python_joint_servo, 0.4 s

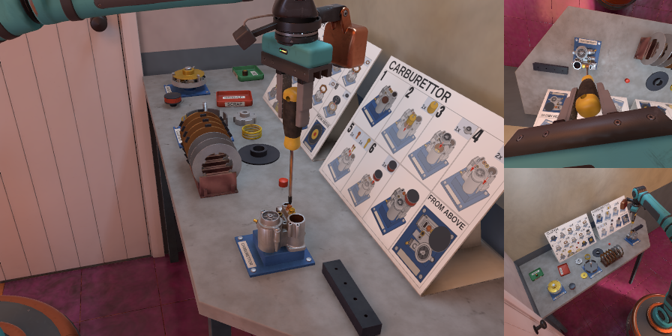R joints 12 10 74 0 95 -36, 743 -141 265, 0 0 -100, -41 91 0, 33. Camera 527 -830 581, 18 85 -50, 98 -21 0
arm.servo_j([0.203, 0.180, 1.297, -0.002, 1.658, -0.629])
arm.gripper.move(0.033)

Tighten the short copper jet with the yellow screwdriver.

arm.servo_j([0.205, 0.176, 1.302, 0.001, 1.657, -1.634])
arm.gripper.move(0.023)
